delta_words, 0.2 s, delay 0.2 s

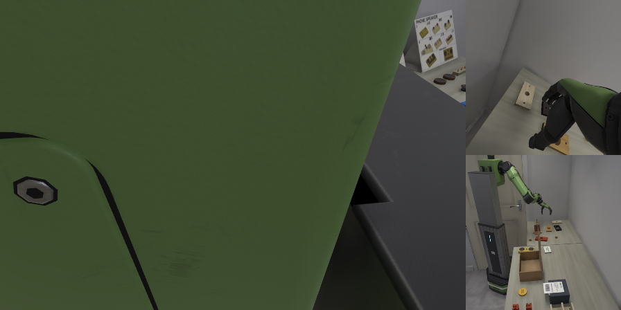R -371 550 532, 2 100 4, -42 -3 91, 78, tips 15 0 124, 21 93 126, 4 93 125, -12 94 122. Base. Camera 686, -1 62 78, 100 2 0

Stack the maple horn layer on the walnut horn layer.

R left 7 down 1 away 6 cw 4 open 1t500499500i500500500m500501500r500501500 B500500500
